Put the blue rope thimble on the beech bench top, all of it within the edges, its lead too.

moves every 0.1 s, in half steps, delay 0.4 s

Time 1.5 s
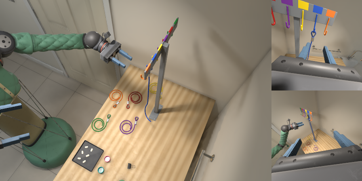C562 R408664311584536541546494412110e311742231 L489718405583514445445500417045e407797517

L515496491
hold
R495496503
hold
hold
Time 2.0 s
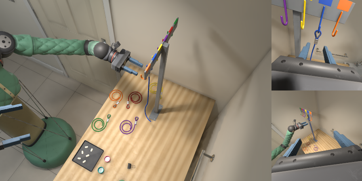C562 R408664311583536541546494412110e311742231 L502723399587512453452500412045e409802506

R498498498 L498498498
hold
L496494499
L494494499
hold
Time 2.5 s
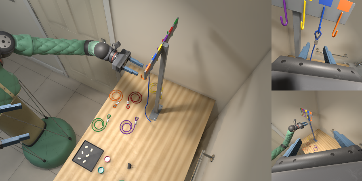C562 R408664311584536541546494412110e311742231 L502723399587512453452500412045e410802505

hold
hold
L507498496500498500500
L516502491
L529506484
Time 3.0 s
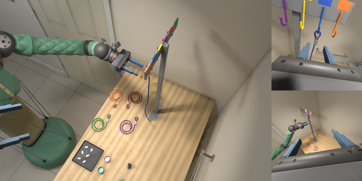C562 R408664311584536541546494412110e311742231 L502722398587512453452500412045e410802505

L537508482500500500494
L539504480
L537502480500500498494
L529502484
L518500488
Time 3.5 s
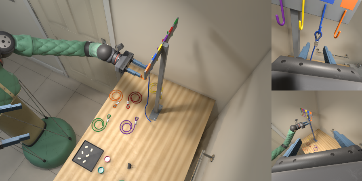C562 R408664311584536541546494412110e311742231 L507724396588512453453500412045e411802503

L507496495
hold
hold
L496496501500498500464
hold
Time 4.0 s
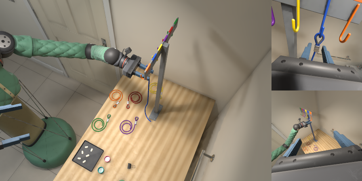C562 R408664311584536541546494412110e311742231 L515725392588512453453500412035e413801497

L498498500500500500500
hold
hold
hold
L494496501501500504500
